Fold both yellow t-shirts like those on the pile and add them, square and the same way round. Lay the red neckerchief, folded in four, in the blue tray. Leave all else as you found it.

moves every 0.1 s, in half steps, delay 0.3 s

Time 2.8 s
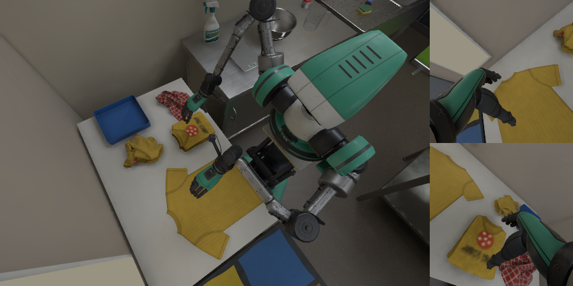C564 R489733401500600499417500445096t515488623i521606624m504606625r487607622l472604602e551622453 L501716312499600500584501555096t515512623i521394624m504394625r487393622l472396602e583689268

Re505526534
Re507534542
Re510544548
R500500502e510552550
Re510558550
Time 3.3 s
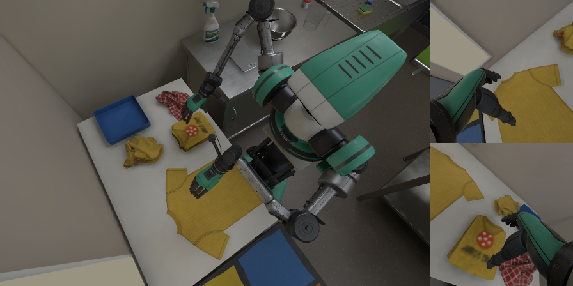C564 R489733401500600499417500445096t515488623i521606624m504606625r487607622l472604602e553628462 L501716312499600500584501555096t515512623i521394624m504394625r487393622l472396602e583689268

R498500494500496500500t500505501i500495501m500494500r500495500l500496502e501550538 L504500504500504500500t500495501i500505501m500506500r500506500l500504502
R493500482500490500500t500511501i500489501m500489500r500489500l500492504e487530516 L512500512500510500500t500489501i500511501m500511500r500511500l500508504
R487500468500482500500t500512501i500488501m500488500r500488500l500493504 L521500521500518500500t500488501i500512501m500512500r500512500l500507504
R481500457500476500500t500513500i500488500m500488500r500488500l500495502 L529504531500524500500t500488500i500512500m500512500r500512500l500505502
R476502451500470500500t500512500i500489500m500488500r500488500l501494503 L533508537500530500500t500488500i500511500m500512500r500512500l501506503
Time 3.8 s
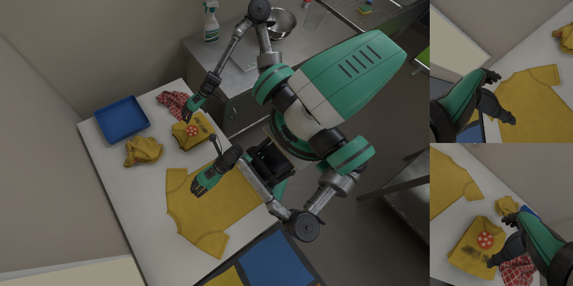C564 R488733400500600499419500442091t515494624i521599626m504600625r488601622l472600605e553640472 L502716313499600500585501552091t515506624i521401626m504400625r488400622l472400605e583690267

R476504449500468500500t500512500i500489500m500488500r500488500l500492503 L533510541500532500500t500488500i500511500m500512500r500512500l501508503
R476504451500468500500t500512500i500489500m500488500r500488500l500488502 L533512539500532498500t500488500i500511500m500512500r500512500l500512502
R478504453500468502500t500511500i500488500m500488500r500488500l500486501 L531516539502532498500t500489500i500512500m500512500r500512500l500514501
R478506451500468502500t500509500i500493500m500490500r500493500l500489500 L531520539502532500500t500491500i500507500m500510500r500507500l500511500
R478508451500468502500t500502500i500494500m500495500r500495500l500491500 L529522537500532500500t500497500i500506500m500505500r500505500l500509500
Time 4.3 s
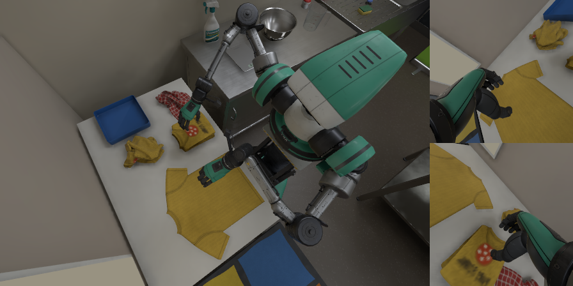C564 R483734387501600500436501423052t515513624i521580626m504580625r488581622l472587609e540650471 L510718323499600499596501528052t515487625i521420626m504420625r488420622l473413610e587692265

R478510451500468500500t500502500m500497500r500496500l500496500 L527524537500532500500t500498500m500503500r500503500l500504500e512508494
R476510453500468502500t500499500i500498500m500499500r500497500l500497500 L527526537502532498500t500501500i500501500m500501500l500503500
R477512457500470502500t500507499i500496499m500497499 L527528537502532500500t500493499i500504499m500503499
R479512459500470502500t500502500i500499500m500499500 L525530535500530500500t500498500i500501500m500501500
R481514457500470500500t500504500i500498500m500499500 L525532535500530500500t500496500i500502500m500501500
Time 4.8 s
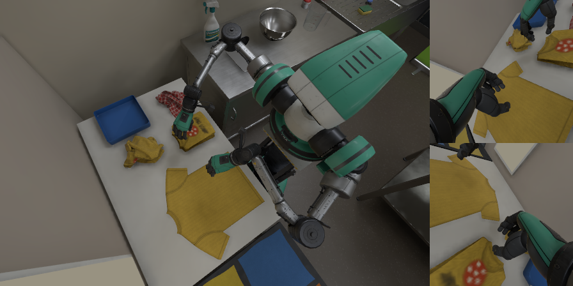C564 R477736375501600500461500408035t515521625i521570626m504570625r488571622l472573609e527678470 L518725333500600500600500499035t515479625i521429626m504430625r488429622l472427609e590696263

R479516457500470500500t500499500i500502500m500501500 L523534535502532500500t500501500i500499500m500499500
R481516459500470500500m500501500 L521536535502532500500i500499500m500499500
R481516459500468502500t500499500 L521538535500532498500
R481518461500468502500 L521536535500532500500
R481520461500470502500 L519538533502532500500
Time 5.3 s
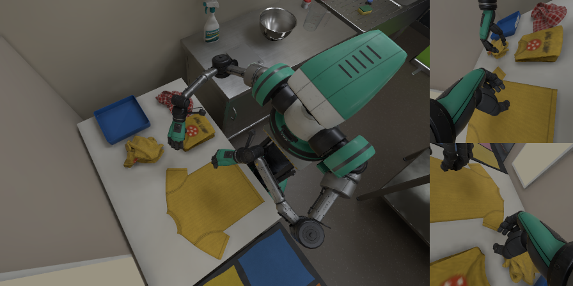C564 R472741364501600500488500401031t515524624i521570625m504570625r488570622l472573609e519705456 L524734342500600500596500471031t515476624i521431625m504430625r488429622l472427610e592701263

R481522463500470500500 L519540533502532500500
R481522463500470500500 L519542533500532500500
R481524463500470500500 L517542533500530500500
R481524463500470502500 L515542532502530500500e496510508
R483532465500470502500 L515548532502530500500
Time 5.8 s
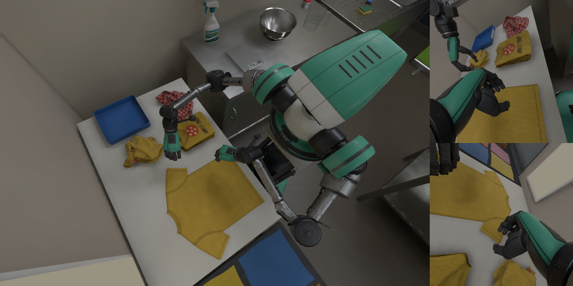C564 R467747353501600500517500401032t515524624i521570625m504570625r488570622l472573609e513712439 L529744351500600499583500444032t515477624i521430625m504430625r488429622l472428610e593705265

R483544467500470502500 L513554532500530500500
R483554469500470500500 L511558530500528500500
R485558472500474500500 L509558526502526500500
R489552478500478500500 L509550520502520500500
R491540484500484502500 L504536514500514500500
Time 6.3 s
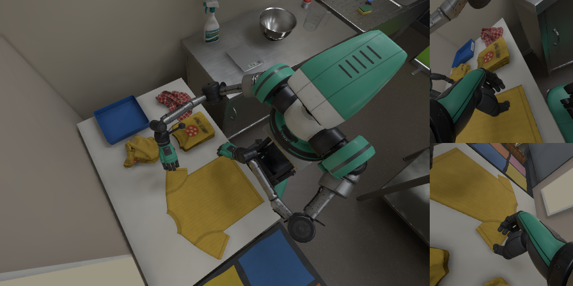C564 R463756344500600500542500409032t515524624i521570625m504570625r488570622l472573609e509714425 L532756359500600499566499425032t515477624i521430625m504430625r488429622l472428610e591708268

R494522490500490502500 L504522510500508500500
hold
R500500500
hold
hold
